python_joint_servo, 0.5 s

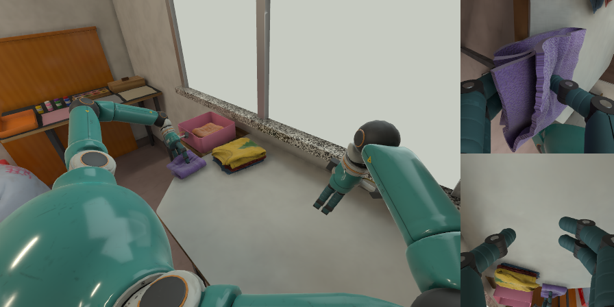R joints 120 81 -68 98 -69 82 37, 563 -203 135, 10 32 -94, -98 -15 -15, 49, tips 0 -34 145, 12 32 147, -12 33 147. L joints 99 109 -92 93 -21 70 -110, 443 381 13, -1 -76 -65, 0 -65 76, 22, tips 0 20 144, 12 -20 146, -12 -20 146. Torso joints 274. Base. Camera 105 -401 598, 50 66 -56, 77 -64 -8
right.servo_j([2.098, 1.415, -1.181, 1.716, -1.208, 1.430, 0.638])
right.gripper.move(0.049)
right.move_thumb(0.000, -0.034, 0.145)
right.move_index(0.012, 0.032, 0.147)
right.move_middle(-0.012, 0.033, 0.147)
left.servo_j([1.730, 1.901, -1.614, 1.615, -0.362, 1.228, -1.923])
left.gripper.move(0.022)
left.move_thumb(0.000, 0.020, 0.144)
left.move_index(0.012, -0.020, 0.146)
left.move_middle(-0.012, -0.020, 0.146)
torso.move(0.274)
base.move(0.000, 0.000, 0.000)

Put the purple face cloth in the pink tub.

left.servo_j([1.771, 1.945, -1.551, 1.703, -0.544, 1.193, -1.753])
left.gripper.move(0.008)
left.move_thumb(0.000, 0.011, 0.142)
left.move_index(0.012, -0.012, 0.144)
left.move_middle(-0.012, -0.011, 0.144)
